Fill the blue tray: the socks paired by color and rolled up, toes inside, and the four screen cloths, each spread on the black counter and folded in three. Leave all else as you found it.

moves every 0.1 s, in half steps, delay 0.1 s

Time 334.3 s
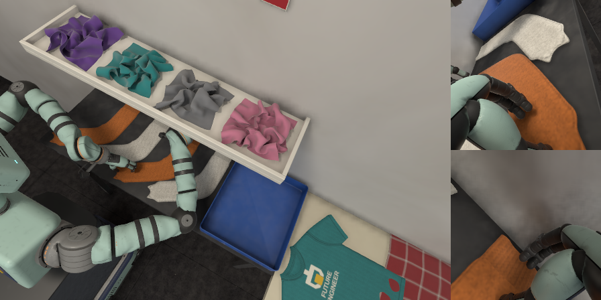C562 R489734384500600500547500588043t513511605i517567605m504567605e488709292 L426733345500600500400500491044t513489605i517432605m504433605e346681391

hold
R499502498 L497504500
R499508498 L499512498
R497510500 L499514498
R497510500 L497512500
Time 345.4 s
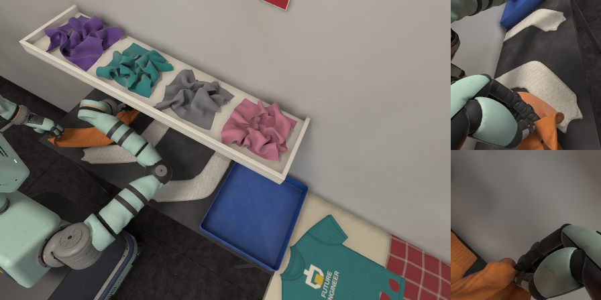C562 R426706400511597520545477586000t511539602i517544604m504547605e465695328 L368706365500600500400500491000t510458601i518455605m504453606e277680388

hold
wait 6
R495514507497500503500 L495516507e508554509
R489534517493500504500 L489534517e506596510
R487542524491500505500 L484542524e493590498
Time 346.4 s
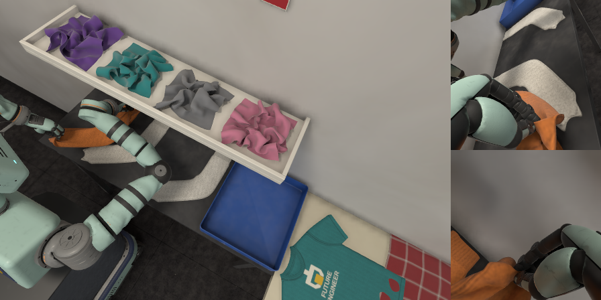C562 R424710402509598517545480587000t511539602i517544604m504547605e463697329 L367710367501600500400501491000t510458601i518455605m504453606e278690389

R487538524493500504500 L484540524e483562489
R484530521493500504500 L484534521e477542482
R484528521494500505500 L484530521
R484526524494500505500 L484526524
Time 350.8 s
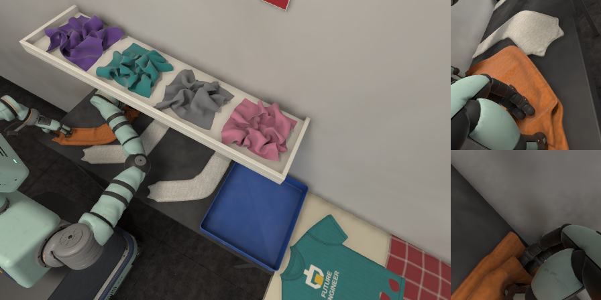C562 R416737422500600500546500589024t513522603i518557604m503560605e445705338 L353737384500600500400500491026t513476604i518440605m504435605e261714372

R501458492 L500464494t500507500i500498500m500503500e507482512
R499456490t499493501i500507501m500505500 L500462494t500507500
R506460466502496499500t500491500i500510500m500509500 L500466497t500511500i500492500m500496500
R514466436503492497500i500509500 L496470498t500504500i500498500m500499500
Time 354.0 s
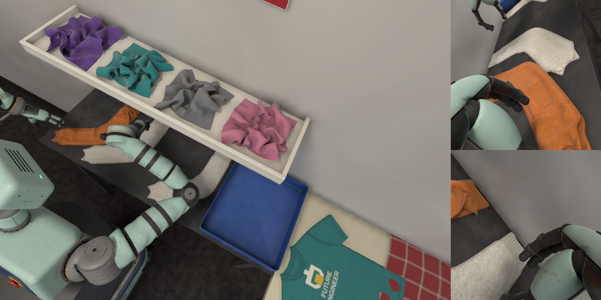C562 R442716377503600508531491595043t513512604i518567605m503568605e490700311 L351720383501600500400501491067t513501604i518421605m504421605e269708356

L480496507 B500488500
L481498508 B500489500
R500496497 L484496506 B500491500
L487496503 B500493500
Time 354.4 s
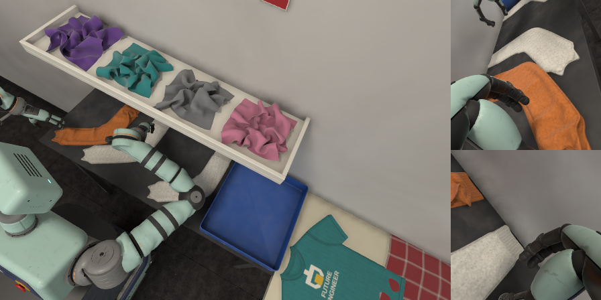C562 R447716375503600508531491595043t513512604i518567605m503568605e495700308 L351720383501600500400501491067t513501604i518421605m504421605e272710351

L491498502 B500495500
L496498501 B500497500
L497496500
hold
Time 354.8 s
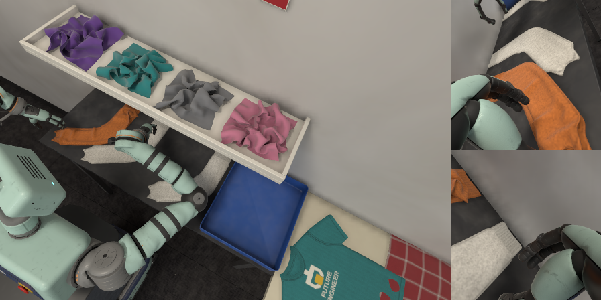C562 R449716374503600508531491595043t513512604i518567605m503568605e497700307 L351720383500600500400500491067t513501604i518421605m504421605e274710349

hold
hold
hold
L500512497500502497500t500494500i500505500m500505500
L502528499502502493500t500491500i500508500m500508500
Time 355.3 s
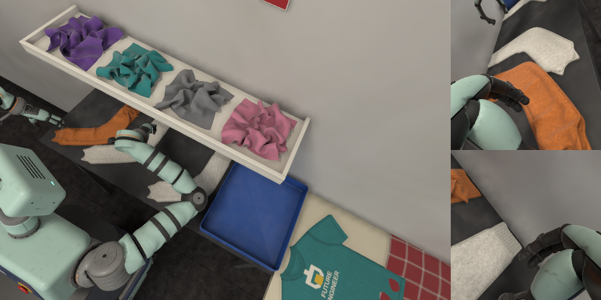C562 R449716374503600508531491595043t513512604i518567605m503568605e497700307 L351720383500600500400500491067t513501604i518421605m504421605e274710349

L500534500502502490500t500495500i500507500m500508500
L500534500501502492500t500492500m500503500
L502534499501502492500t500498500m500501500
L500532497501502492500t500493500i500506500m500506500
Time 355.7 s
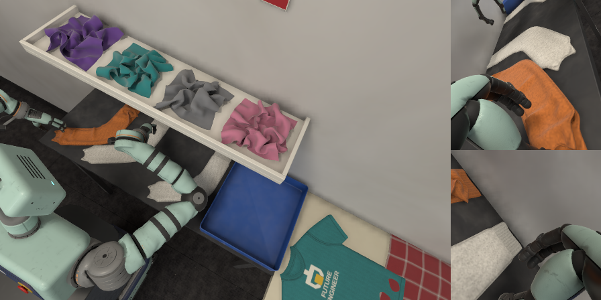C562 R448716374503600508531491595043t513512604i518567605m503568605e497700307 L352728384507600500401507493052t513492604i518428605m504428605e275722344

L500524497i500511500m500511500
L500516497t500495500i500507500m500507500
L500514497t500496500i500505500m500505500e509518498
L500516497t500496500i500502500m500502500
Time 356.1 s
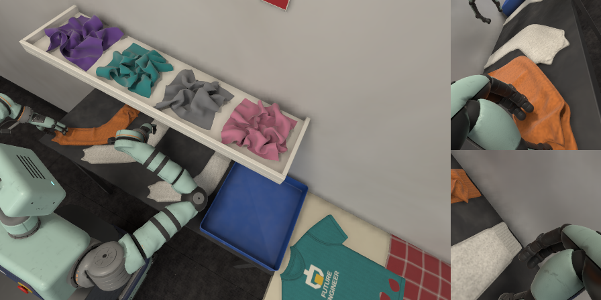C562 R448716374503600508531491595043t513512604i518567605m503568605e497700307 L352734384511599500401511494038t513487604i518437605m504437605e276728342

L502514499i500502500
L500512497t500494499i500505499m500502499
L500506497t501484497i499512498m500506499
Lt500499500i500502500m499500500
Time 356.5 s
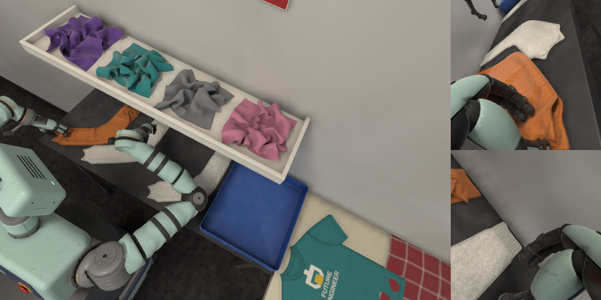C562 R448716374503600508531491595043t513512604i518567605m503568605e497700307 L352738384511599500401511494032t513483604i518439605m504438605e277730341

Li500497501m500499501
Li500492501
Lt500506501
Li500496500
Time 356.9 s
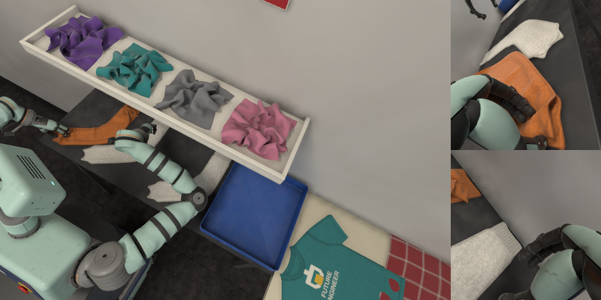C562 R449716374503600508531491595043t513512604i518567605m503568605e497700307 L352738384510599501401510494028t513480604i518439605m504439605e277730341

Lt500504501i500499500
Lt500501501i500502500m500502500
L502500499t500498500m500501500
L503500497500502503500t501491498i500506499m500503499
L503500497t500496500i500504500m500504500
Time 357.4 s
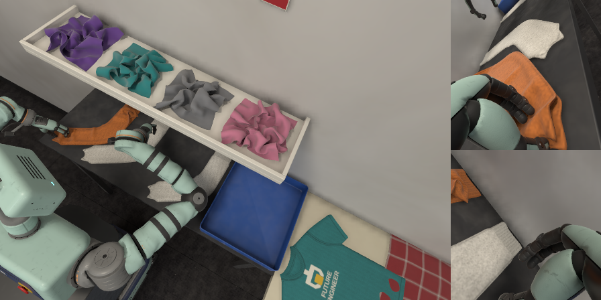C562 R448716374503600508531491595043t513512604i518567605m503568605e497700307 L352738384510600501401510494029t513481604i517439605m504440605e277730341

L504500499500500503500t500494499i500504499m500502499
Lt501486496i500511497m500506498
L503498497501500504500t502475490i499518494m500509497
L503498497t503476489i499517494m500509497
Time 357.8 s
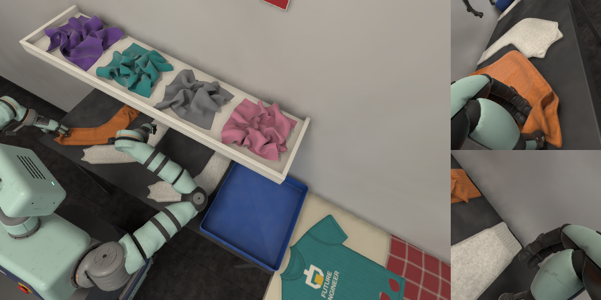C562 R448716374503600508531491595043t513512604i518567605m503568605e497701307 L353738384507600500400507494005t514466601i517450603m504447603e277728342

L504498499500500503500t502483492i500512495m500507498
L504498499500500503500i500513496m500506499
L503496497t502484492i500514495
L503498497500500503500t502483492m500506499
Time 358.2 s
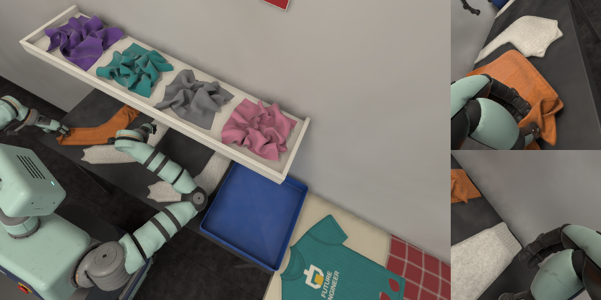C562 R448716374503600508531491595043t513512604i518567605m503568605e497700307 L353738384505600500400505494001t514464601i517450604m504451603e277727344

L503498497501500504500t502481491i499516494m500507498
L503498497
Lt503480490i500517493m500507497
Lt503479490i501517493m501507497
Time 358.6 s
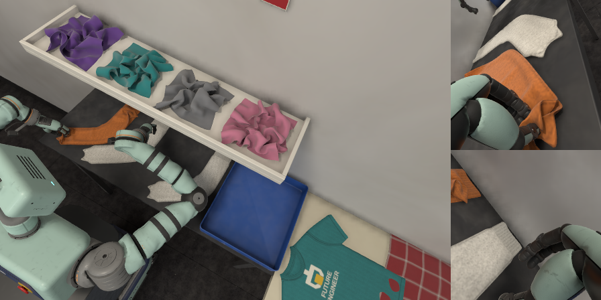C562 R449716374503600508531491595043t513512604i518567605m503568605e497700307 L354738384503600500400503494001t513465601i516451604m503452604e277726345

hold
Lt501479489m501507497
Li495516493m500508497
Lt502479489
L503492497500500506500i497517492
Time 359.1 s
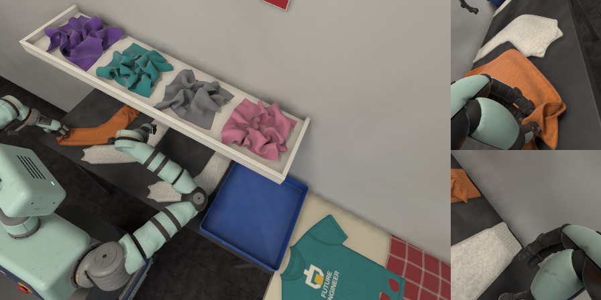C562 R448716374503600508531491595043t513512604i518567605m503568605e497701307 L354738384503600500400503494000t514464602i520452604m504453604e277726345

L504484499499500511500i500518492
L506478498500500513500t504478489
L506476498500500513500m501507497
L512478498498500520500e511448541
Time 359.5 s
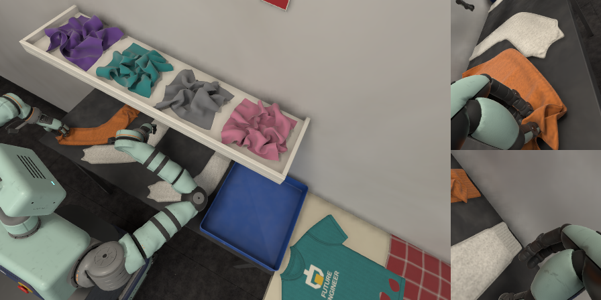C562 R449716374503600508531491595043t513512604i518567605m503568605e497700307 L354736384497600500400497494000t515463602i521452605m503454604e277720348

L519480497499500527500m500508496
L520480499499500530500t502478488i492516493m500509496
L519482497499500530500
L512486498498500520500
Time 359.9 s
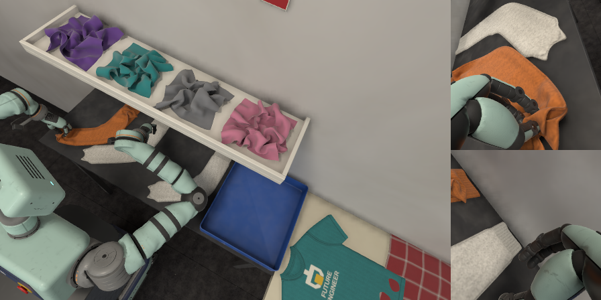C562 R449716374503600508531491595043t513512604i518567605m503568605e497700307 L357731384475597499403475495000t515463602i524454605m503454604e282700361

Li493516492
L500496497500500500500t502477488
Li494517492
Li498519491
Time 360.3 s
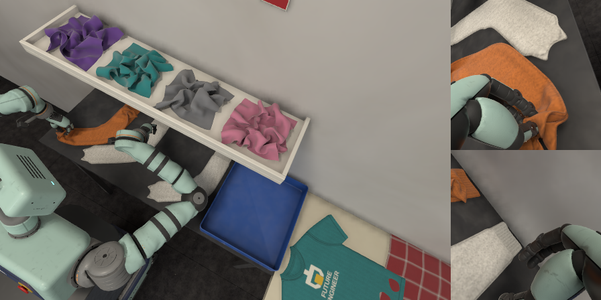C562 R448716374503600508531491595043t513512604i518567605m503568605e497700307 L358730384469595498405469495000t512462602i519453605m503454604e283698363

Li499520490m501509496
Lt504477487
R508496491 L500496497500500503500
R531496471500504500500 L509496498499500511500
R554496455500506500500 L517498499500500518500i499521490
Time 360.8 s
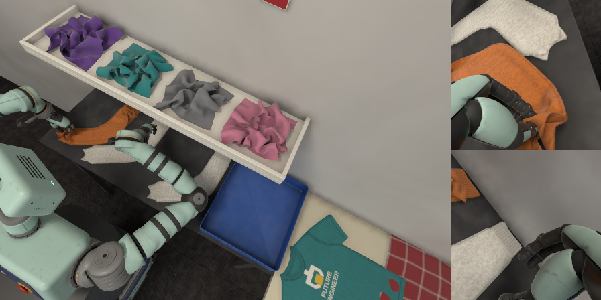C562 R449716374503600508531491595043t513512604i518567605m503568605e498700306 L358730384468595498405468495000t512462602i518452605m503454604e283698363

R564498449500508500500 L522496498501500520500
R563498447500508500500 L520496499500500521500
R561496449500508500500e535506436 L517496499500500521500
R558496451498508501500 L517498499500500521500
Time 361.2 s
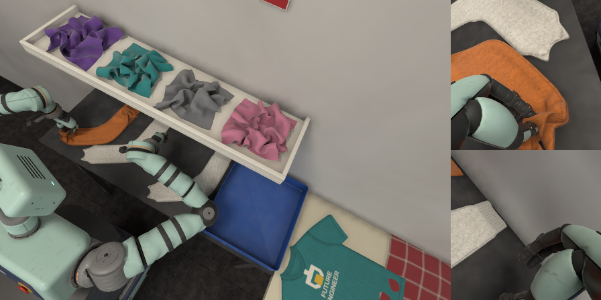C562 R462716364503600509536490593043t513512604i518567605m503568605e507699293 L362730385454589497411454495000t512462602i518452606m503454604e292695370

R555496456497508500500 L519502497500500518500
R552496459499508498500 L519504497499500517500
R549498459500506500500 L517504499499500517500
R547498460498508501500 L516504500500500518500
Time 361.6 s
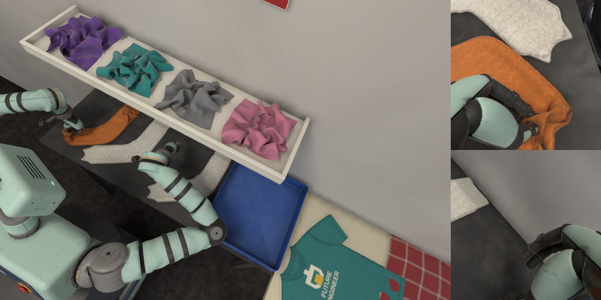C562 R475716353504600508542491590043t513512604i518567605m503568605e515698275 L366731385440580496420440496000t512462602i518452606m503454604e303694378

R546498461497508500500e513500447 L517506499500500518500
R547496460499506498500 L516506497500500516500
R552496462 L513508500502500514500
R554496462500502500500 L510508499502500514500
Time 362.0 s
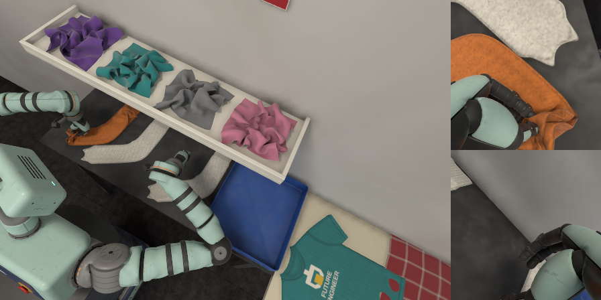C562 R485716345504600508546491589043t513512604i518567605m503568605e517697265 L369733385431572496428431496000t512462602i518452606m503454604e310693381

R556498461 L509510498500500513500
R550498466e498498444 L507508499499500511500
R526496481e498504476 L504504499
R508498494e499504496
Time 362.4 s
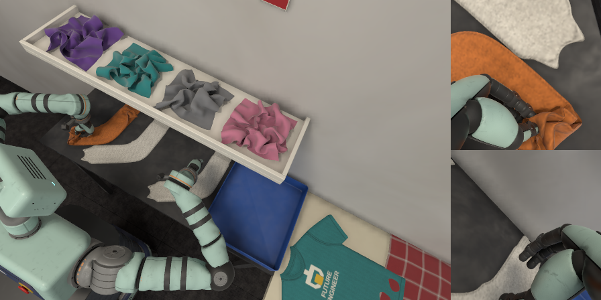C562 R497716338504600508546491588043t513512604i518567605m503568605e517695250 L371735385424565496435424496000t512462602i518452606m503454605e316693383

R499498498
hold
hold
L499496498
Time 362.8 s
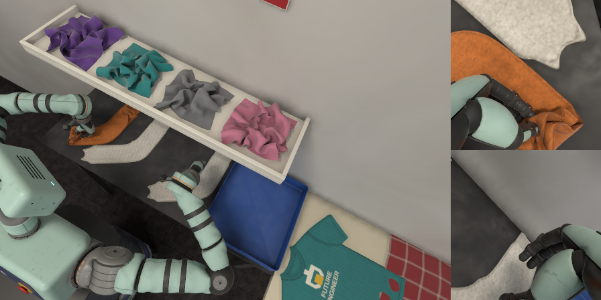C562 R498716337504600508546491588043t513512604i518567605m503568605e517695248 L371735385424564496436424496000t512462602i518452606m503454605e317693383

L499496498500500497500t504481490i499518491m501508496
L499494498t502494497i500509496m501502498
L496494498500500497500t501505501i500501499m501498500
L496496498500500497500t501512502i500496500m501493501
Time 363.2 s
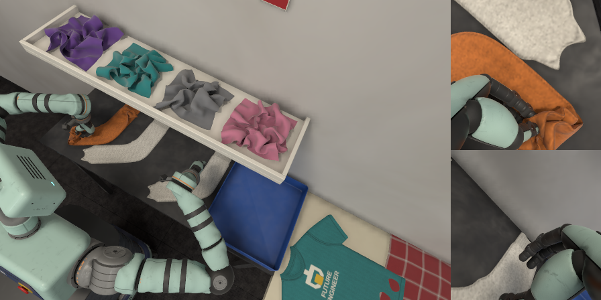C562 R498716337504600508546492588043t513512604i518567605m503568605e517695249 L371735385425565496435424496000t512463602i518452605m503454604e316693383

L499496498500500497500t500511503i499497500m501496501
L507494499500500494500t500512502i499494500m501493501
L513492500501500492500t500505501i500497500m500497500
L516490500501500492500t500502500
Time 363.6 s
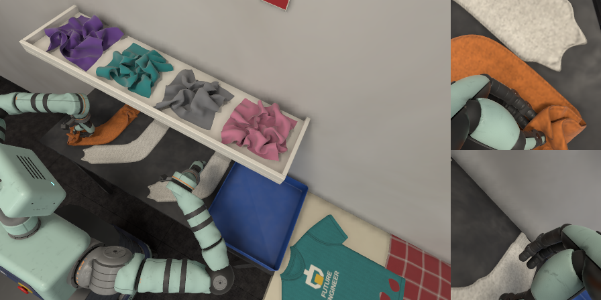C562 R498716337504600508546492588043t513512604i518567605m503568605e517695249 L373734385428569496431427496016t513476605i517447605m504447605e316693383

L518492500501500492500i500499500m500499500
L520492499501500489500i500499500m500499500
L517490499501500489500t500501500i500498500m500498500
L510482499501500483500t500502500i500498500m500498500e496518498
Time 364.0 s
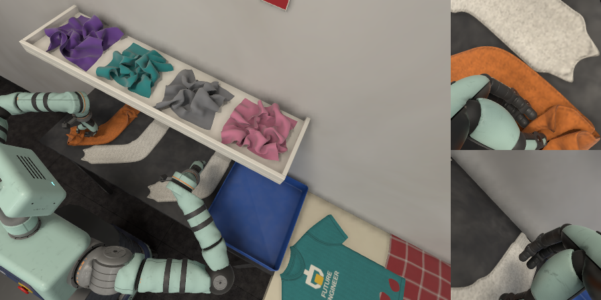C562 R498716337504600508546492588043t513512604i518567605m503568605e517695249 L377733385433574496426433496017t513476605i518446605m504446605e317694383

L504474499502500477500i500498500m500498500
L502472499502500475500t500503500i500497500m500497500
L502470499501500473500i500498500m500498500
L500472500499500474500t500504500i500496500m500496500
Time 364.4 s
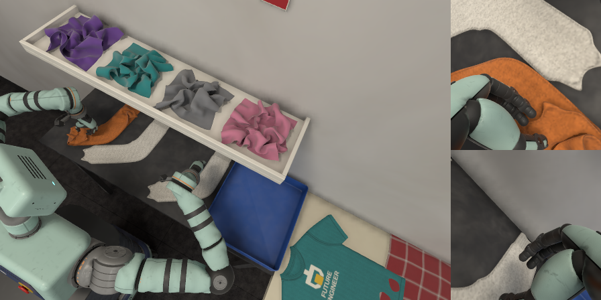C562 R498716337504600508546491588043t513512604i518567605m503568605e517695249 L379727385448585497415448495023t512478605i518443605m504443605e312697381

L500474500502500477500
L500484497501500486500
L499492498
hold
